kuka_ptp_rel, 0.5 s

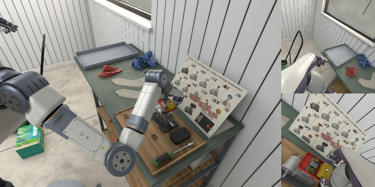R joints -9 48 38 106 31 -88 29, 406 -632 176, -1 -1 -100, 68 -74 0, 39, tips 15 18 125, 24 73 126, 6 72 126, -10 40 62, -21 40 56. L joints 47 71 -15 121 80 -73 85, 518 273 437, 25 -72 -64, -91 -41 11, 96, tips 15 12 123, 21 -106 124, 4 -106 125, -13 -107 122, -28 -104 102. Torso joints 789. Camera -219 -630 739, 75 18 -63, 23 -97 0

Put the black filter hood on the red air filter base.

R: GRIP(54.9)
R: SET_thumb({thumb_x -0.1, thumb_y -7.5, thumb_z -0.6})
R: SET_index({index_x 0.1, index_y 8.8, index_z -1.3})
R: SET_middle({middle_x 0.0, middle_y 10.1, middle_z -1.2})
R: SET_ring({ring_x 0.1, ring_y 0.2, ring_z 3.2})
R: SET_little({little_x -1.2, little_y 0.0, little_z 2.2})
L: PTP_REL {A1 0.06, A2 -0.04, A3 -0.04, A4 0.01, A5 -0.03, A6 -0.05, A7 0.02}
